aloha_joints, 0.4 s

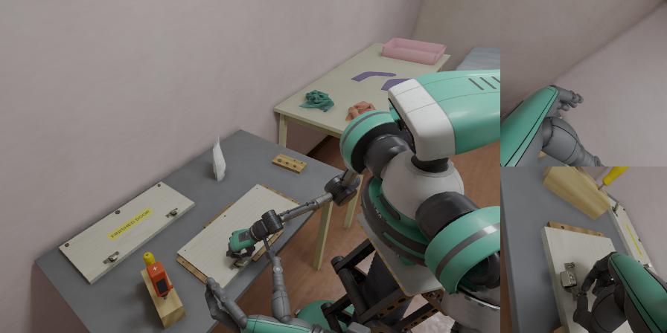R joints -1 19 -18 112 -10 -71 30, 449 -209 24, 4 -16 -99, 99 -12 6, 1, tips 17 34 106, 19 55 108, 6 44 73, -10 40 65, -21 39 58. L joints 25 26 13 121 79 -61 69, 488 174 507, 14 -99 8, -99 -14 1, 96, tips 15 12 123, 21 -106 124, 4 -106 125, -13 -107 122, -28 -104 102. Torso joints 333. Base. Camera 530 468 970, -15 -77 -61, -98 21 -3
[0.430, 0.446, 0.220, 2.110, 1.380, -1.062, 1.198, 1.00, 0.015, 0.012, 0.123, 0.021, -0.106, 0.124, 0.004, -0.106, 0.125, -0.013, -0.107, 0.122, -0.028, -0.104, 0.102, -0.016, 0.327, -0.321, 1.949, -0.180, -1.233, 0.522, 0.01, 0.017, 0.034, 0.106, 0.019, 0.055, 0.108, 0.006, 0.044, 0.073, -0.010, 0.040, 0.065, -0.021, 0.039, 0.058, 0.333, 0.000, 0.000, 0.000]

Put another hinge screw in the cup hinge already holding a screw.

[0.431, 0.446, 0.219, 2.110, 1.380, -1.062, 1.198, 1.00, 0.015, 0.012, 0.123, 0.021, -0.106, 0.124, 0.004, -0.106, 0.125, -0.013, -0.107, 0.122, -0.028, -0.104, 0.102, -0.019, 0.326, -0.324, 1.946, -0.184, -1.228, 0.525, 0.00, 0.017, 0.034, 0.106, 0.019, 0.055, 0.108, 0.006, 0.044, 0.073, -0.010, 0.040, 0.065, -0.021, 0.039, 0.059, 0.333, 0.000, 0.000, 0.000]
